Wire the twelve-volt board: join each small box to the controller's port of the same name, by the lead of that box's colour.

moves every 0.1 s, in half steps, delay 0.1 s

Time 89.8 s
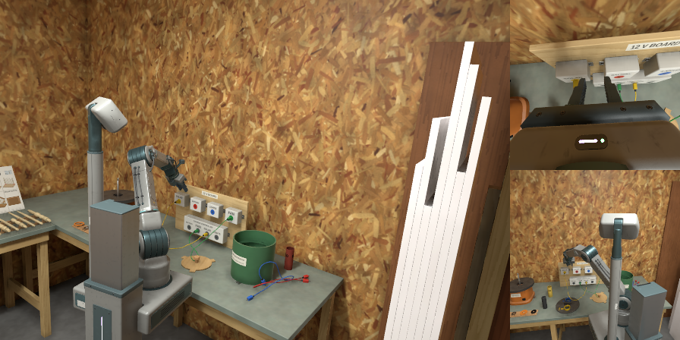C512 R415650759535577553584500445033e387583643

R610424432
R609432424
R604444413
R598452401
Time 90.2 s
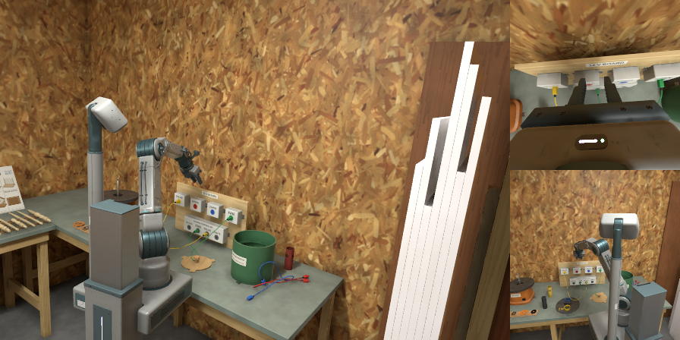C512 R439633744535577553584500446033e403569625

R589466387
R580478378
R571490371500502500500
R563500368500504500500
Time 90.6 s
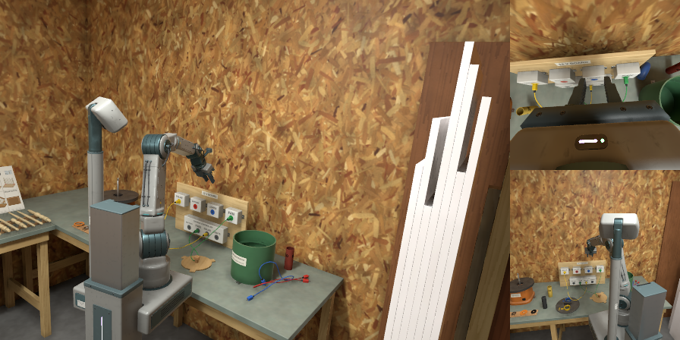C512 R455627724535577554584500446033e411564609

R557508366497516500500
R553514368496530502500
R547518373494548501500e529506417
R543522378494562501500e511506441
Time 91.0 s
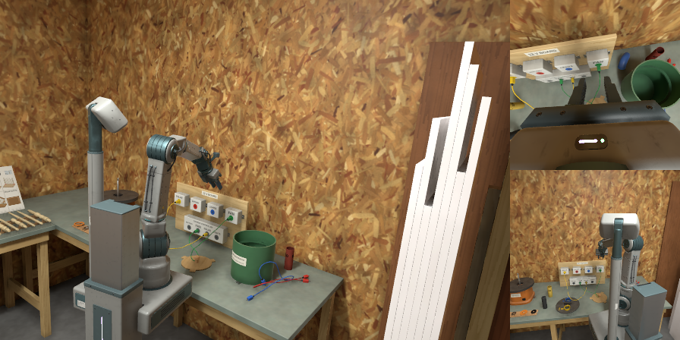C512 R467628697539577550578500438033e423562585

R537524386494572501500e497502468
R534526393493574502500
R529526400495574504500
R528528401495576504500
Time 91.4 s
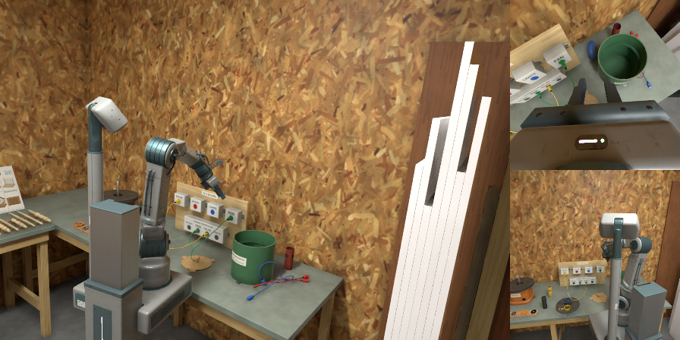C512 R475633671557579521538498407033e423563575

R523528405495576504500
R521530408495576506500
R519532414497576508500
R519534417497576508500
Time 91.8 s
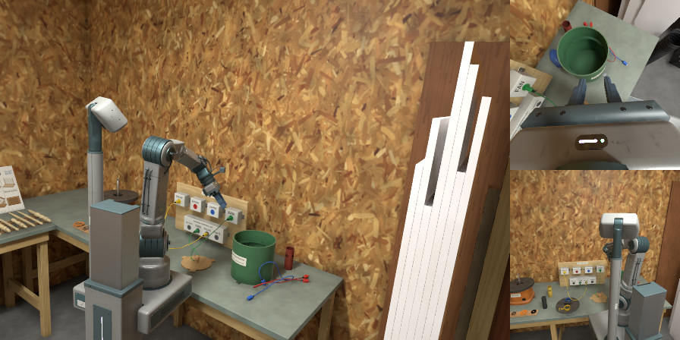C512 R480638654558581493493496400033e421562578

R518536421498576506500
R519538424498576506500
R521540428498576506500
R520544433501574506500
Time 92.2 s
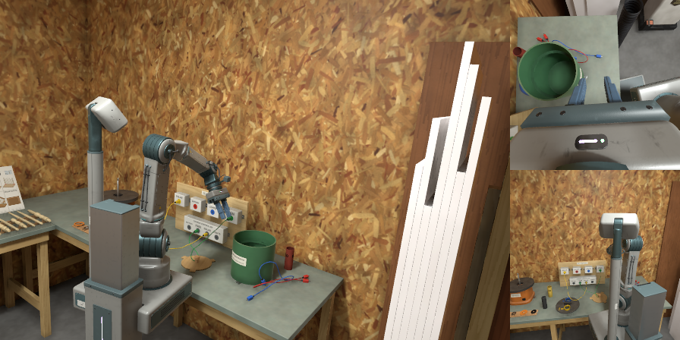C512 R484645638543583465444494418033e419561587

R521546438502574507500
R524548441504574505500
R528552449504574505500
R531556455504574505500e533524599
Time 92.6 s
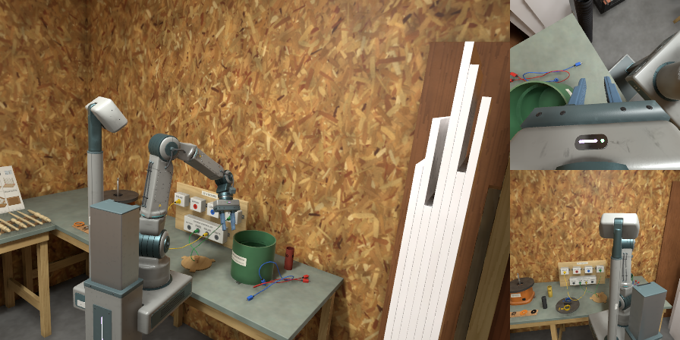C512 R488654625516585450410492457033e422562601

R534558461505574504500e546532606
R539560467503572502500e561542600
R546564472506572502500e579550588
R551568478506572502500e594558575
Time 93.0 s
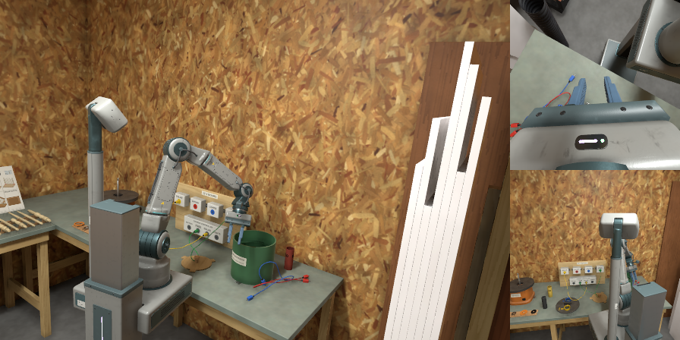C512 R495666616487586451401490507033e431568622

R558570486507572500500
R563574492506570499500
R572578496506568499500
R576584502506564499500
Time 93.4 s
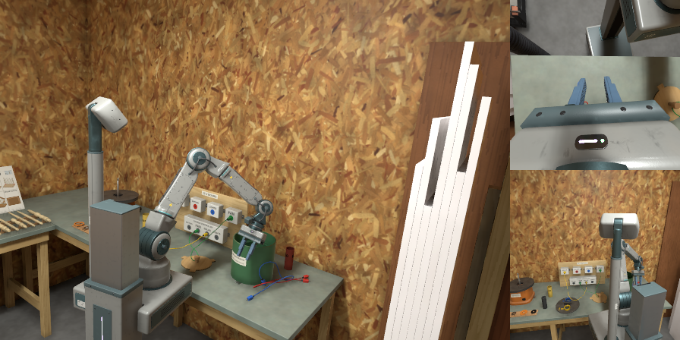C512 R506681613465588467417488554033e451582635

R579590504504548498500
R574592505504532498500
R554582505502516497500
R529564501
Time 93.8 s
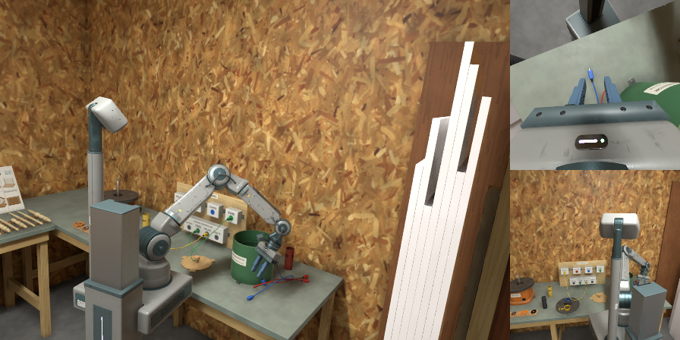C512 R521698613457589483441486580033e473599638

R510534503
R503512500
hold
hold
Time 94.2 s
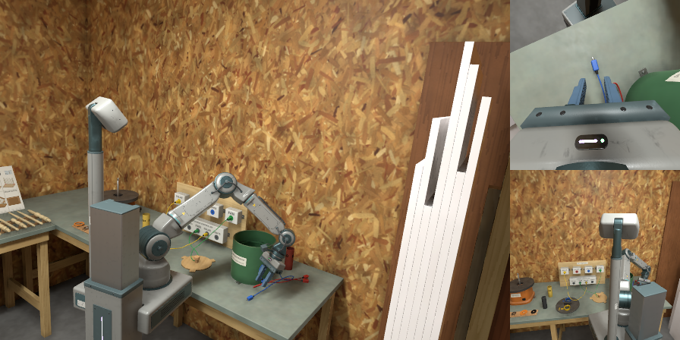C512 R525707613457589485443486581033e478606638

hold
hold
R490512497500498500497
R480528493500496500496
